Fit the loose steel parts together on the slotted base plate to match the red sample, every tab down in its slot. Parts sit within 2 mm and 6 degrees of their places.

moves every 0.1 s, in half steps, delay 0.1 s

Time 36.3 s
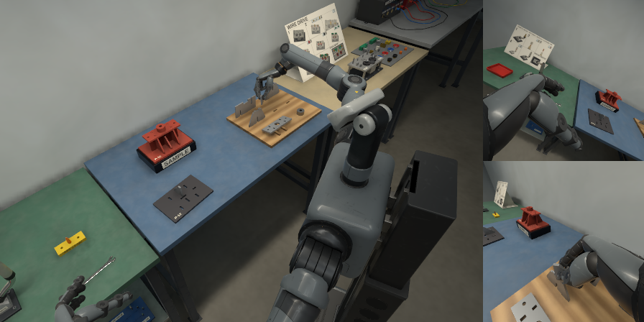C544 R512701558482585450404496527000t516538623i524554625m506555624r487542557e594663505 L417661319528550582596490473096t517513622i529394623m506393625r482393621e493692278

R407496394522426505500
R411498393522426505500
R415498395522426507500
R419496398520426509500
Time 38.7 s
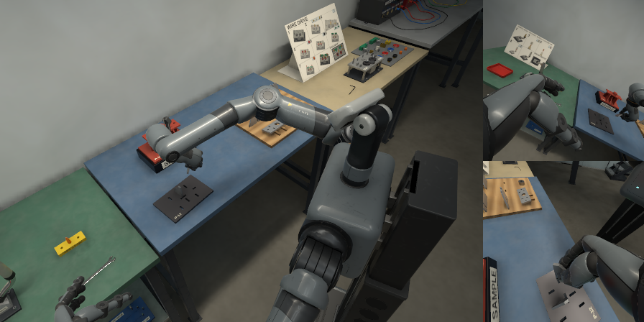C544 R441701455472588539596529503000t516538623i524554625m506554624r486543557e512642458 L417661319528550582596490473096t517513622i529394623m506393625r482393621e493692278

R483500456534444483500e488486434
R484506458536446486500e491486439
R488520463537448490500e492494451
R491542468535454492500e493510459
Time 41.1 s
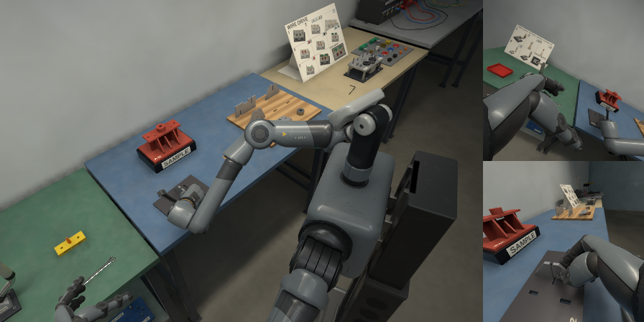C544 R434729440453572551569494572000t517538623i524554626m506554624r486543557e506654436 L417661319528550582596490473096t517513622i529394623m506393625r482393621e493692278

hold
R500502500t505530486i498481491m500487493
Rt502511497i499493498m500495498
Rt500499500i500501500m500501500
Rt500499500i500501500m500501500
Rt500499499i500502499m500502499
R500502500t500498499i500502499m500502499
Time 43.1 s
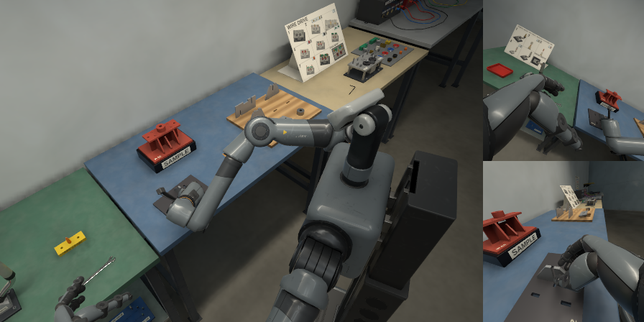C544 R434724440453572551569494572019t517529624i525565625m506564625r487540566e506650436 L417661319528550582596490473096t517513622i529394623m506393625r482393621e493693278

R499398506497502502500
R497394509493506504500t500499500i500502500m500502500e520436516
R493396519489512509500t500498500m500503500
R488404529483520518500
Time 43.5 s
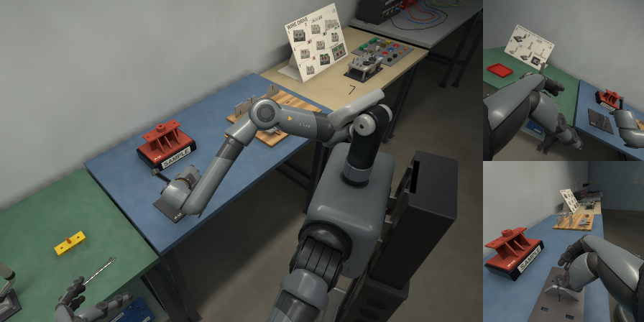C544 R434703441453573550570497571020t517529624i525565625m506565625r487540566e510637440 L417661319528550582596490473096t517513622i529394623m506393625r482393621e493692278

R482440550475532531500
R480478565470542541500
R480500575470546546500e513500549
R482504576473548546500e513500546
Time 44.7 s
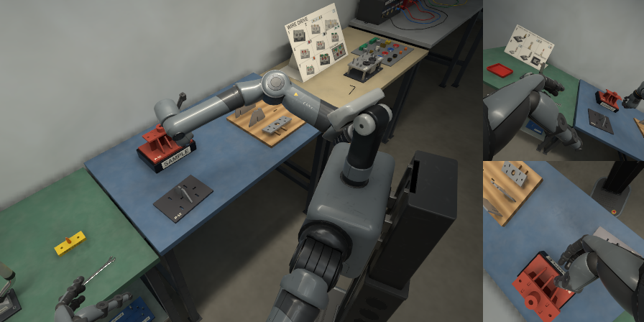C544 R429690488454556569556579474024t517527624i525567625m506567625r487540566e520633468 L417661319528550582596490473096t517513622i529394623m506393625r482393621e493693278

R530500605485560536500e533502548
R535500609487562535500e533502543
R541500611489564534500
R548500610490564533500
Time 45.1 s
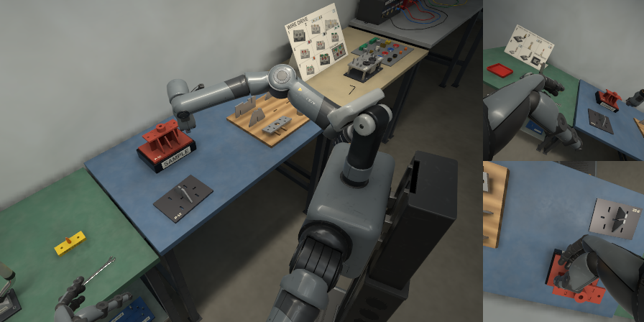C544 R435690512475554580515584448024t517527624i525567625m506567625r487540566e527634478 L417661319528550582596490473096t517513622i529394623m506393625r482393621e493692278

R554498613490566533500
R561498616490568533500e540502536
R569500617490568533500e543500534
R576498617493568533500e549502535
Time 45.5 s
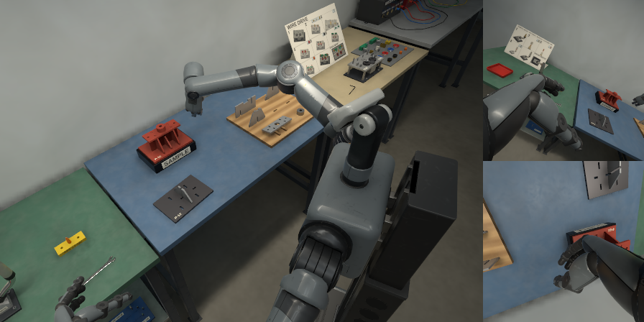C544 R447690536501558581467577445024t517527624i525567625m506567625r487540566e535635486 L417661319528550582596490473096t517513622i529394623m506393625r482393621e493692278

R585498616495568532500e553504534
R591496615496568534500e555502533
R595498610497568533500e555504529
R599498608499566532500e553508527
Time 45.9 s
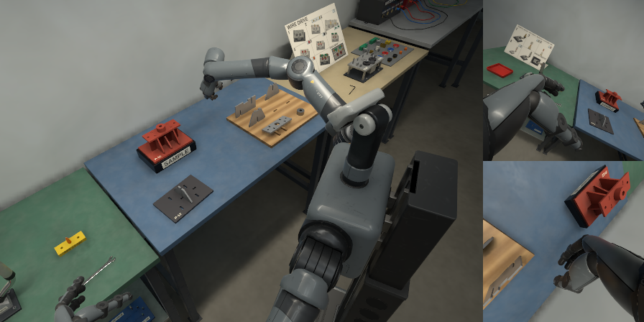C544 R466689561525566571427561469024t517527624i525567625m506567625r487540566e546636494 L417661319528550582596490473096t517513622i529394623m506393625r482393621e493693278

R603498603499564532500e556506523
R608496599500564533500e560502518
R614498595503562534500e561502517
R618498593505560533500e562506515
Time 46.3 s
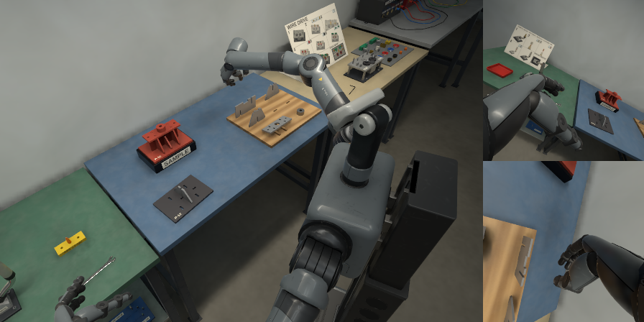C544 R488689583538575553409540509024t517527624i525567625m506567625r487540566e558637499 L417661319528550582596490473096t517513622i529394623m506393625r482393621e493692278

R619498587507560533500e561506513
R619500585511558531500e557508511
R615512578512554530500e556516509
R607528569515548526500e551524509
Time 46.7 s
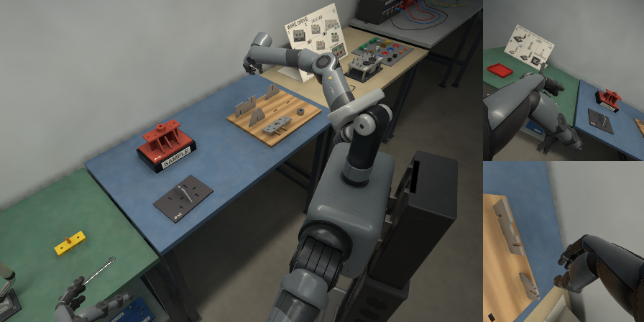C544 R513689602539583539415516551024t517527624i525567625m506567625r487540566e570639502 L417661319528550582596490473096t517513622i529394623m506393625r482393621e493693278

R577562548512534518500e533528510
R541584526507520510500e510530508
R514564510e498520504
R502524503
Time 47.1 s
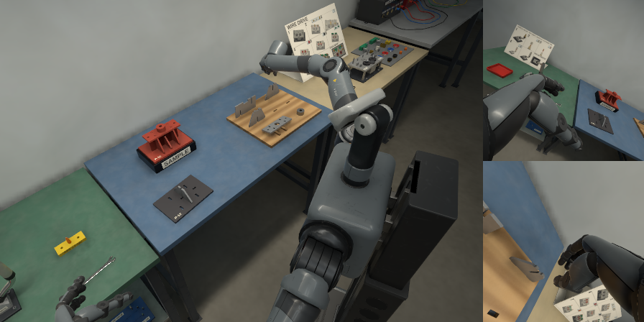C544 R530701613536586535431500572024t517527624i525567625m506567625r487540566e577644504 L417661319528550582596490473096t517513622i529394623m506393625r482393621e493692278

hold
hold
hold
hold
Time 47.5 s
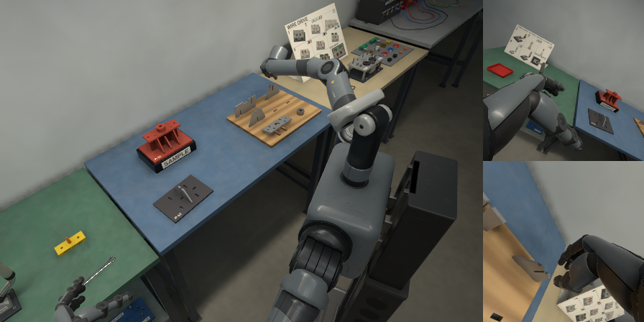C544 R531704613536586535431500572024t517527624i525567625m506567625r487540566e576645504 L417661319528550582596490473096t517513622i529394623m506393625r482393621e493693278

R500526500
R502544499503502501500e506522506
R500534500e503518505
R501512502500500500500
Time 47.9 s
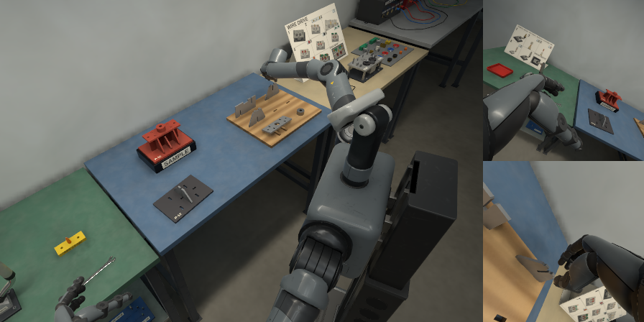C544 R530709613536586535431499573024t517527624i525567625m506567625r487540566e577647505 L417661319528550582596490473096t517513622i529394623m506393625r482393621e493693278

hold
hold
hold
hold
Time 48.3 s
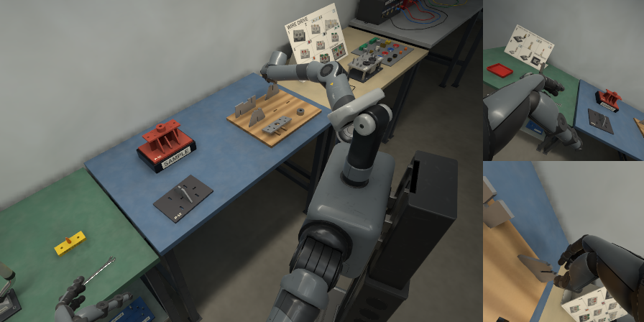C544 R531710613536586535431499573024t517527624i525567625m506567625r487540566e577648505 L417661319528550582596490473096t517513622i529394623m506393625r482393621e493692278

R500512500
R500522500
R500532500
R500536500501500502500t500505500i500496500m500497500
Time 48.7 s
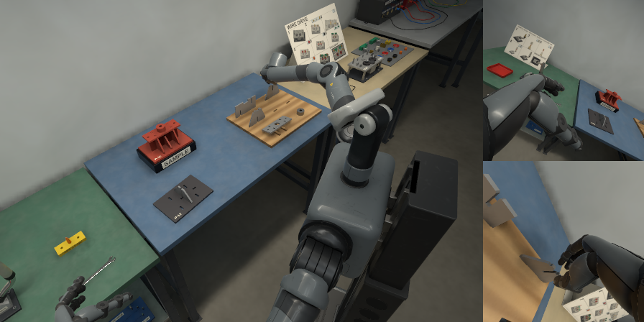C544 R531713613537586535431499573024t517527624i525567625m506567625r487540566e576649505 L417661319528550582596490473096t517513622i529394623m506393625r482393621e493692278

R500534500t500507500i499494500m500495500
R500526500t500507500i499494500m500495500
R500514500t500506500i499493500m500495500
Rt500506500i499493500m500495500
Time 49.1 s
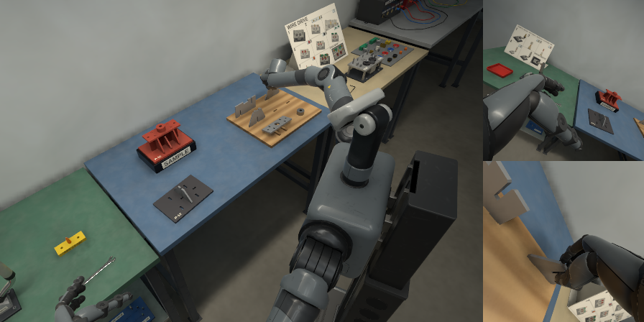C544 R530720613536586535431499573013t517533624i525561625m506563625r487540566e575652506 L417661319528550582596490473096t517513622i529394623m506393625r482393621e493692278

Rt500506500i499493500m500495500
Rt500507499i499494499m500494500
Rt500501499i500498499m500494500
Rt500501499m500497500
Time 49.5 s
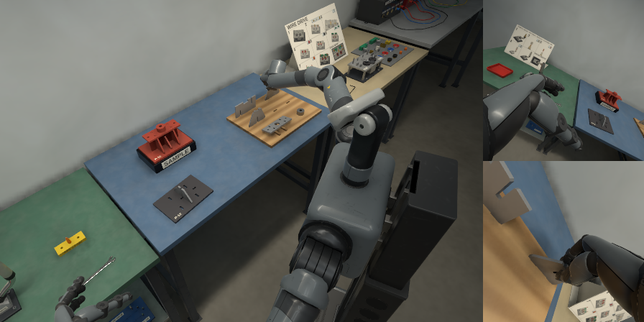C544 R530720613536586536431499573003t517537625i524556626m506557625r487540566e575652506 L417661319528550582596490473096t517513622i529394623m506393625r482393621e493692278

Rt502519493i499489496m500494496r500500499
Rt504535485i499482493m500488492r500500497
Rt506543476i498477489m500483489
Rt506541477i498476489m500482489r500500497
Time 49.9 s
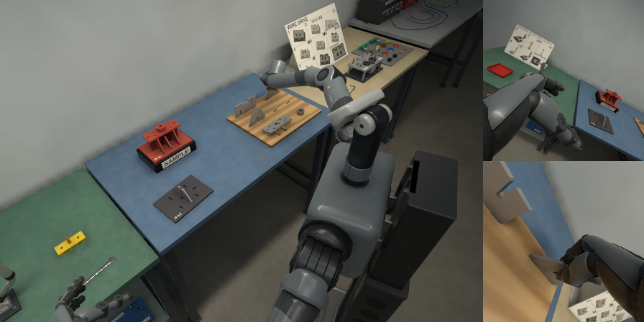C544 R530720613536586536431499573000t517539624i524555625m506555624r487540565e575652506 L417661319528550582596490473096t517513622i529394623m506393625r482393621e493692278

R500496500i498476488r500500497
R500490500
R500478500t507540477r500500497
R502468499
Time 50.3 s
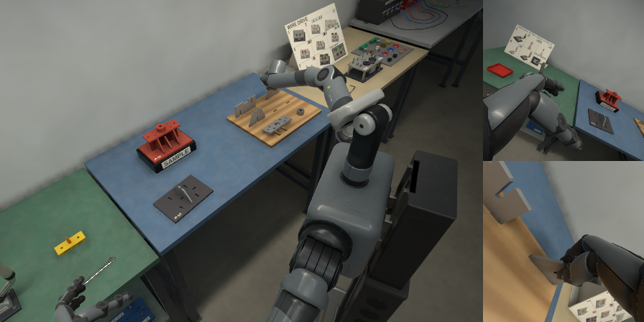C544 R530720613536586535431499573000t516540624i524555625m506555624r487540561e575652506 L417661319528550582596490473096t517513622i529394623m506393625r482393621e493692278

R501464497r500501497
R499466498
R499474498
R499482498r500501499
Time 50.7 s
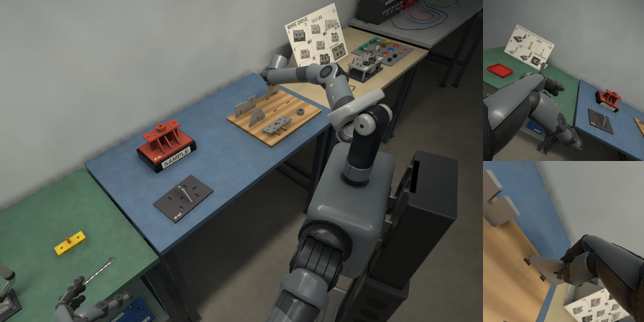C544 R530714613536586536431499573000t516540624i524554625m506555624r487541558e577650505 L417661319528550582596490473096t517513622i529394623m506393625r482393621e493692278

hold
hold
hold
R499488498
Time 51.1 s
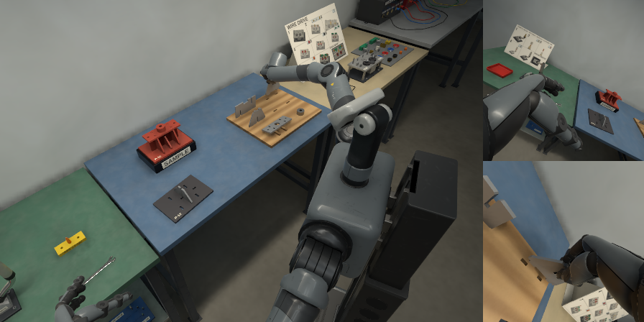C544 R530712613536586536431499573000t516540624i524554625m506555624r487542557e577649505 L417661319528550582596490473096t517513622i529394623m506393625r482393621e493692278

R498474497
R495454492500498500500
R490440480500494500500
R476442456500488500500e538464489
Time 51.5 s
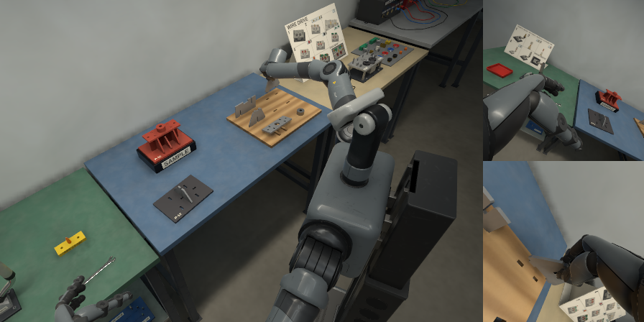C544 R530705612536586536431499572000t516540624i524554625m506555624r487542557e579647505 L417661319528550582596490473096t517513622i529394623m506393625r482393621e493692278

R461454432500482500500
R452474415500478500500
R446490406498476501500
R442498404498476501500
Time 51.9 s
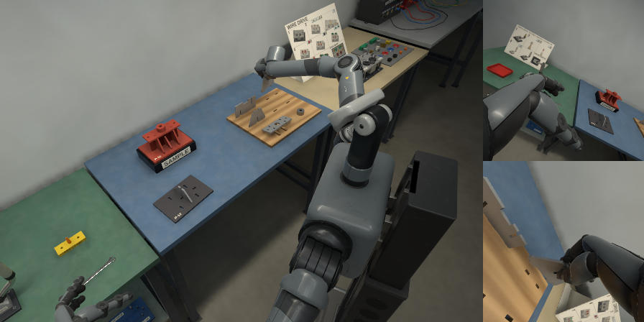C544 R521698598530586541421498562000t516540624i524554625m506555624r487542557e589641503 L417661319529550582596490473096t517513622i529394623m506393625r482393621e493693278

R442500404498476501500
R444500403498474501500t508540477r500501499
R444498403498474501500
R444498403500474500500
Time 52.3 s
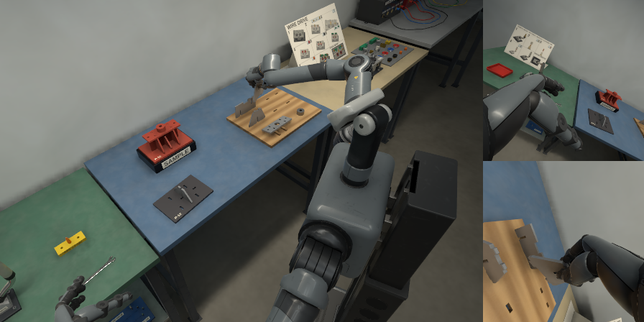C544 R509698577521586545411498546000t516540624i524554625m506555624r486543557e597641501 L417661319529550582596490473096t517513622i529394623m506393625r482393621e493693278

R444500403500474500500
R445500405498476501500
R443498406498476501500e494490499
R445498405498474501500
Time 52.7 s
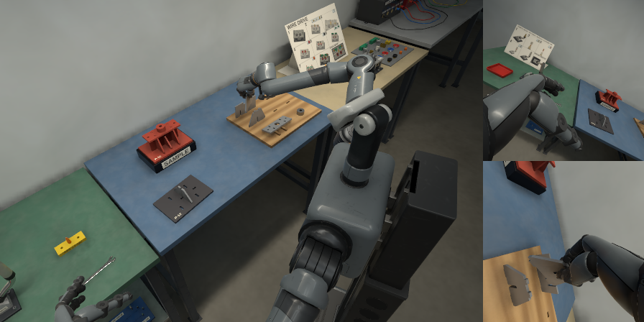C544 R497698557513586549404498529000t516540624i524554625m506555624r486543556e599641500 L417661319528550582596490473096t517513622i529394623m506393625r482393621e493693278

R444498403498474501500
R446500406498474501500
R444498407498474501500
R444498407498476501500
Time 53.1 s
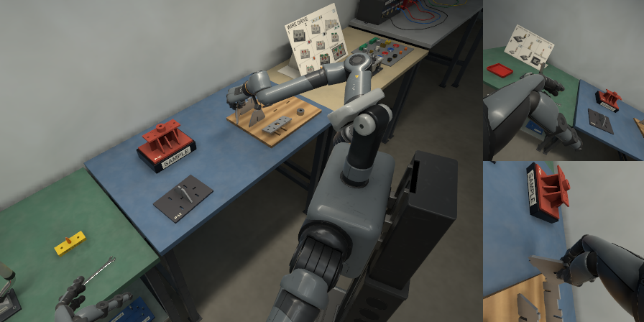C544 R484698537502587550401497510000t516540624i524554625m506555624r486543556e596639500 L417661319528550582596490473096t517513622i529394623m506393625r482393621e493692278

R445498405500476500500
R445498405500474500500e462486503
R446498406498474501500e458484501
R446496409498474501500
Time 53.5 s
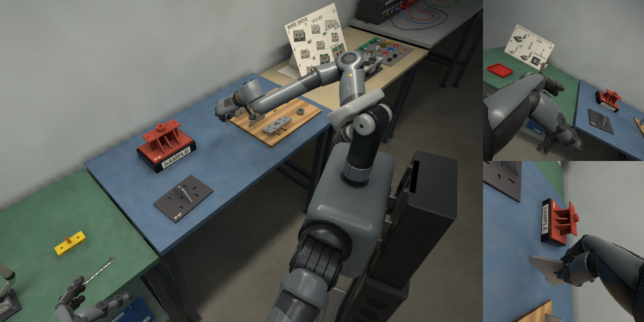C544 R472698516493587549400497491000t516540624i524554625m506555624r486543556e589637501 L417661319528550582596490473096t517513622i529394623m506393625r482393621e493692278

R447498408498474501500
R444498407498476501500
R443498406498476501500
R444498407501474502500e438490493
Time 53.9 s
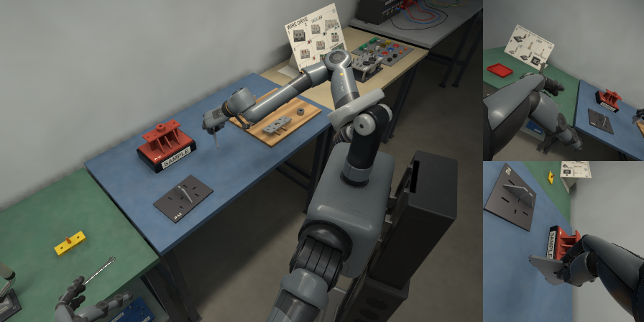C544 R460698496484587546404497473000t516540624i524554625m506555624r486543556e578635502 L417661319528550582596490473096t517513622i529394623m506393625r482393621e493692278

R447498408501474502500e437488488
R447496408498474501500e436490487
R444498407498474501500e434494483
R446498409498474501500t509540477i498476488e431494478
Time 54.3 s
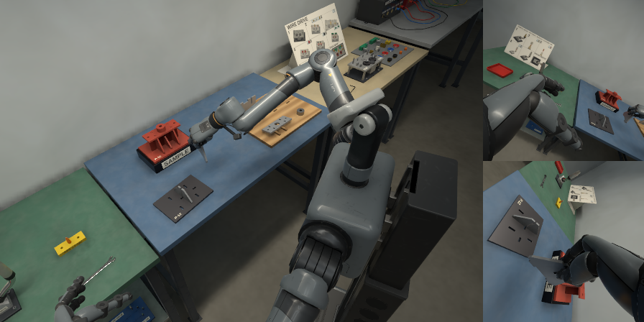C544 R448698476475587542411496455000t516540624i524554625m506555624r486543556e564633499 L417661319528550582596490473096t517513622i529394623m506393625r482393621e493692278

R444498407498476501500e431496475
R444496407499474503500e431496471
R446500409498474501500e433498467
R447504411498476501500e433502463
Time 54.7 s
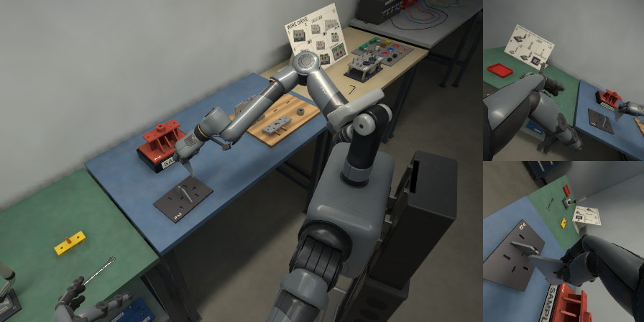C544 R436698455467587537421496439000t517540624i524554625m506555624r486543556e549632494 L417661319528550582596490473096t517513622i529394623m506393625r482393621e493692278

R451518417498478501500e436512463
R463540436499482503500e445528474
R473560455499486503500
R486568475
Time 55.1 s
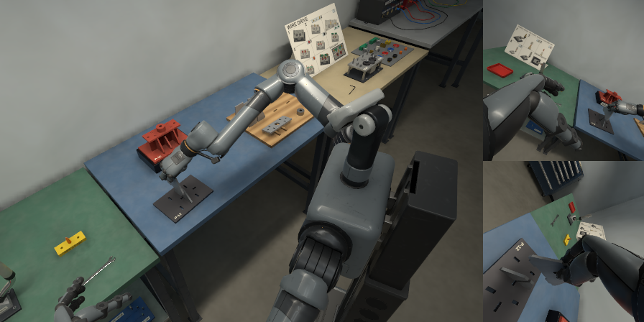C544 R426704439462587531431495428000t517540624i524554625m506555624r486543556e535635486 L417661319528550582596490473096t517513622i529394623m506393625r482393621e493692278

R495564492500496500500
R499548498
R502530499
R503512501
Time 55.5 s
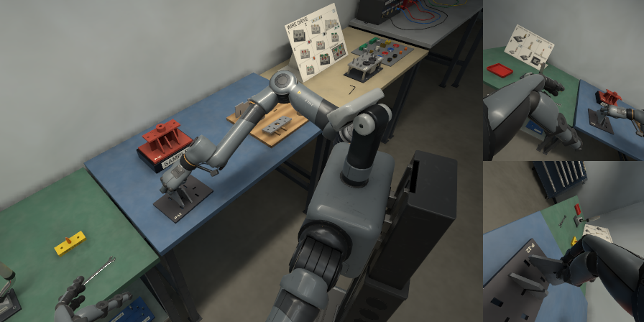C544 R424717436461587530433496426000t517540624i524554625m506555624r486543556e530644485 L417661319528550582596490473096t517513622i529394623m506393625r482393621e493692278

R503502501
hold
hold
R500500500498500501500
R500502500498498501500
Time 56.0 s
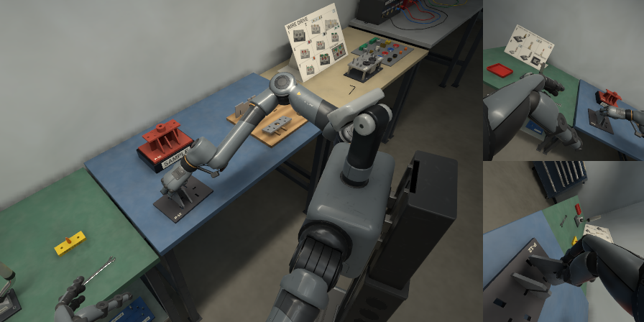C544 R424718436461587530433495426000t517540624i524554625m506555624r486543556e530646486 L417661319528550582596490473096t517513622i529394623m506393625r482393621e493692278

R502506499
R503510501500498500500
R502512499
R500512500
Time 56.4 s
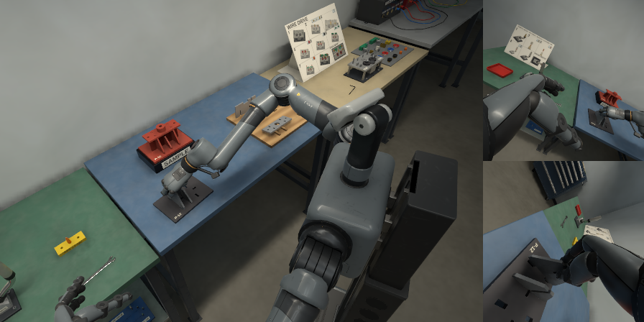C544 R424720436460587529434495425000t517540624i524554625m506555624r486543556e530648486 L417661319528550582596490473096t517513622i529394623m506393625r482393621e493692278

R500510500
R500508500
hold
hold
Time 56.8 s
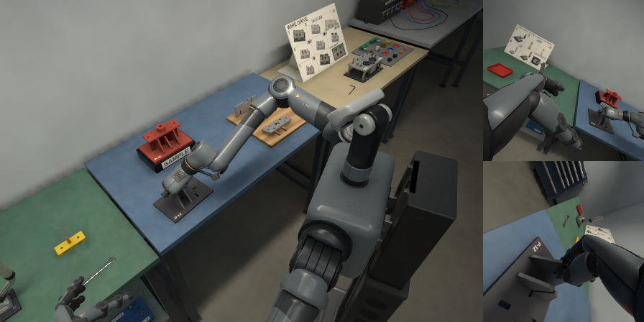C544 R424722436460587528434494425000t517540624i524554625m506555624r486543556e529650486 L417661319528550582596490473096t517513622i529394623m506393625r482393621e493692278

hold
R502504499t506531485i498481492m500486492
Rt502511497i499493498m500495498
Rt500499500i500501500m500501500
Rt500499500m500501500
Rt500499499i500502499m500502499
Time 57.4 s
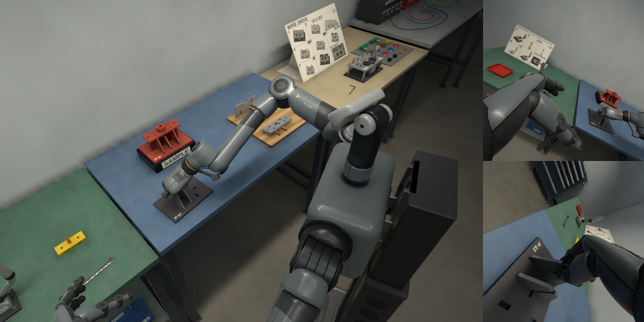C544 R424722436460587529434494425001t517538624i524555626m506556625r486543556e529650486 L417661319528550582596490473096t517513622i529394623m506393625r482393621e493692278

R501502502t501499499i500502499m500502499
Rt501495500i501506500m500506500r500499502
Rt501490499i501511499m500509500r500499505
Rt500493500i501507500m500506501r500499505
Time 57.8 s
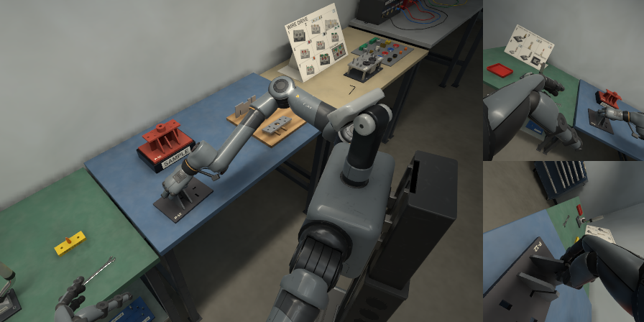C544 R424723436460587529434495425007t517535624i525559625m506559624r486543557e530650486 L417661319528550582596490473096t517513622i529394623m506393625r482393621e493692278

Ri500503500m500502501r500499505
Rm500499500r500499505
Rm500499500r500499504
Rt500501500r500499503
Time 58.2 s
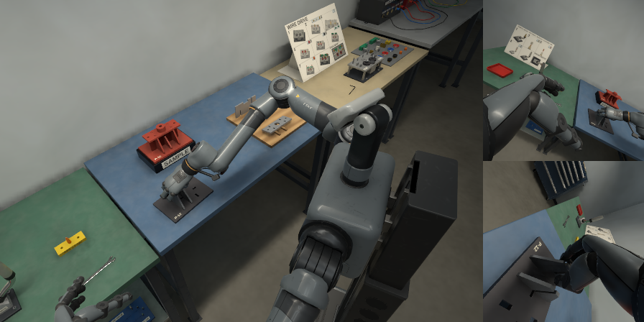C544 R424723436460587529434495425021t517528624i525565625m506565625r487541563e530650486 L417661319528550582596490473096t517513622i529394623m506393625r482393621e493692278

hold
R500498500
R500490500
R500478500
R500460500
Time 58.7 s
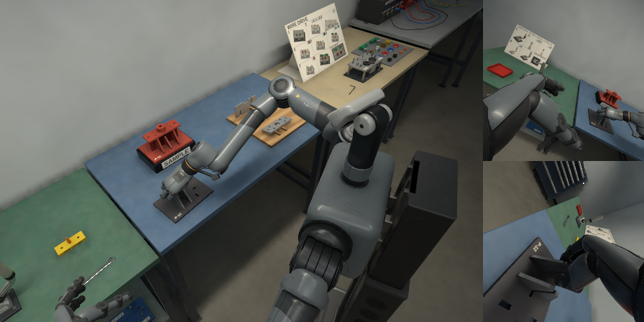C544 R424722436460587528434495425019t517529624i525565625m506564625r487540566e530650486 L417661319528550582596490473096t517513622i529394623m506393625r482393621e493692278

R501442502e509448492
R504430507500502500500e515434490
R508428516499504498500t500497500i500502500m500503500e522436493
R522444541497512495500
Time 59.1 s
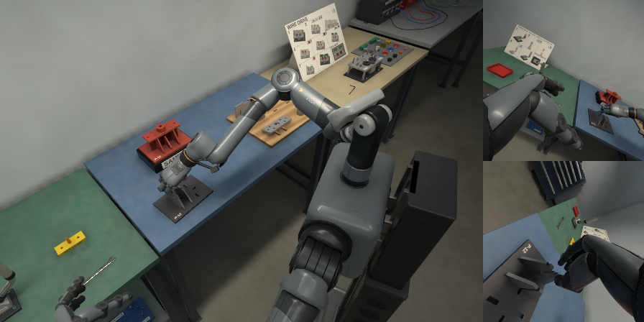C544 R424710437460587529434494425019t517529624i525565625m506564625r487540566e532640485 L417661319528550582596490473096t517513622i529394623m506393625r482393621e493693278

R534464566493522493500
R543484584491528489500
R548494595491530489500
R549500597489532490500e559490528
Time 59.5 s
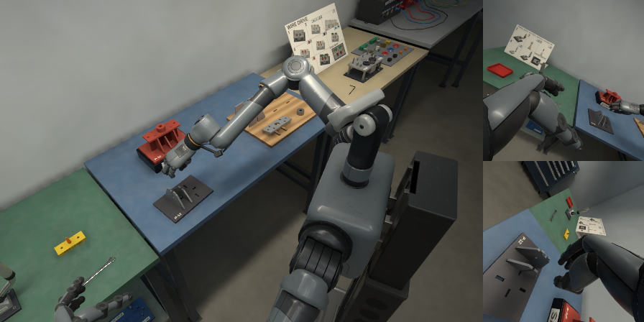C544 R431702450468590529424494436025t517526624i525567625m506567625r487540566e541633489 L417661319528550582596490473096t517513622i529394623m506393625r482393621e493693278

R549500597489532490500e559490524
R548498595487532492500e557494522
R549500597487532492500
R549500597487530492500
